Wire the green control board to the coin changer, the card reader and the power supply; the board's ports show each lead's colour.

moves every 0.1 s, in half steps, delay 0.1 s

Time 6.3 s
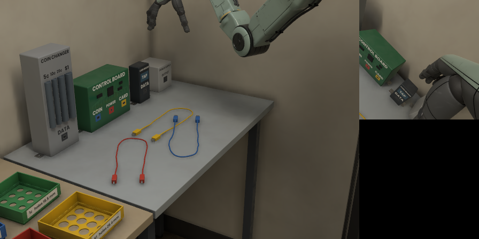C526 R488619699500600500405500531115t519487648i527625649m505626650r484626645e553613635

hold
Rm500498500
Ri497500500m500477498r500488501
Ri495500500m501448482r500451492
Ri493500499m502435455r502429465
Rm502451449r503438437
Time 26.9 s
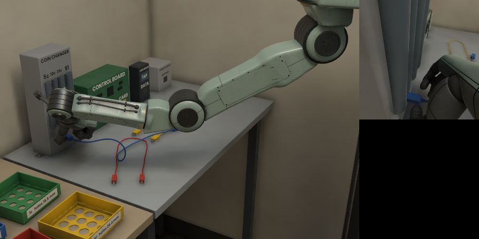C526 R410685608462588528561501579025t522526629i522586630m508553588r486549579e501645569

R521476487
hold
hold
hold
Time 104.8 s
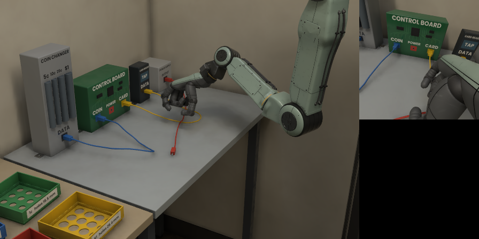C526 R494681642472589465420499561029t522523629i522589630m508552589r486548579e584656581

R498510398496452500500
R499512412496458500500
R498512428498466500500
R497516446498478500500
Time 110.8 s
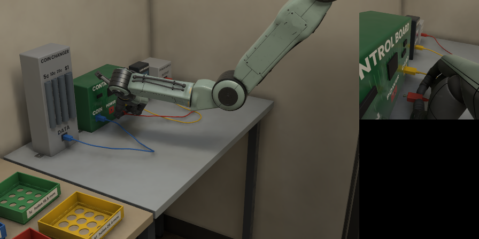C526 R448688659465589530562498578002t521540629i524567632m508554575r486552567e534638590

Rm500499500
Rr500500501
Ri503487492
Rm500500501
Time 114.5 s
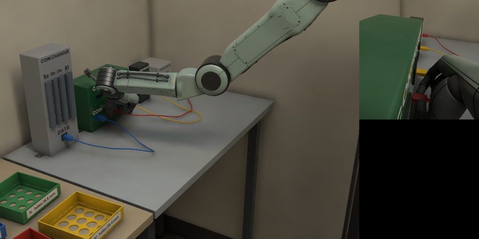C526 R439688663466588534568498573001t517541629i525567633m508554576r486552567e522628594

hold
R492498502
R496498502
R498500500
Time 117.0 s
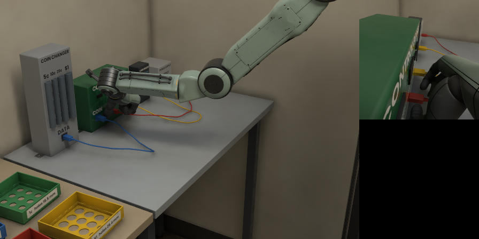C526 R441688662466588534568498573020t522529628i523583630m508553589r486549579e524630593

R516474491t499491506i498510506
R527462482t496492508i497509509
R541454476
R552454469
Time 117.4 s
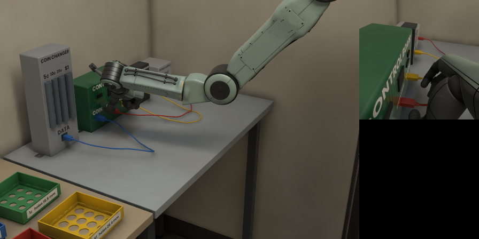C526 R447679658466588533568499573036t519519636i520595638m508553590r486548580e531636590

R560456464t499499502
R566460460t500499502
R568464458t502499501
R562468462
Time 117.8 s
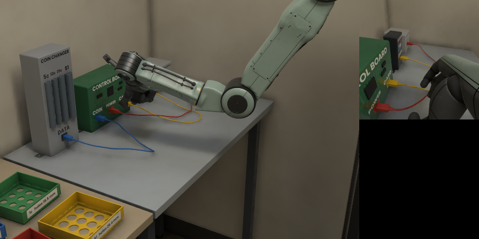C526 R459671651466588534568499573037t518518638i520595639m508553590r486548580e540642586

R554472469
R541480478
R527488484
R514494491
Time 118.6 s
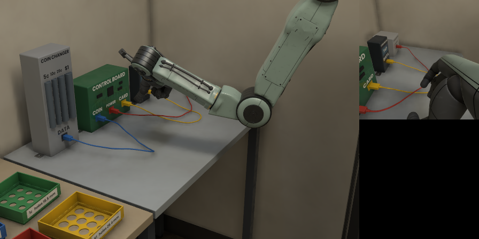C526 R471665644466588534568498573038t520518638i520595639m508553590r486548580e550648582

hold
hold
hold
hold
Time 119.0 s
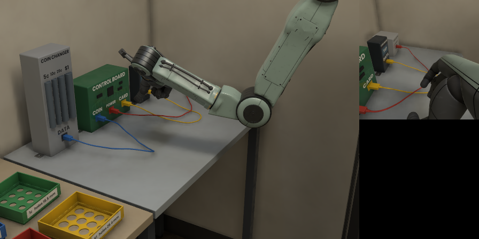C526 R471665644466588534568498573038t520518638i520595639m508553590r486548580e550648582

hold
hold
hold
hold
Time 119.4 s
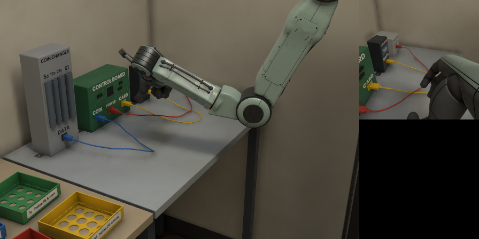C526 R471665644466588534568498573038t520518638i520595639m508553590r486548580e550648582

done
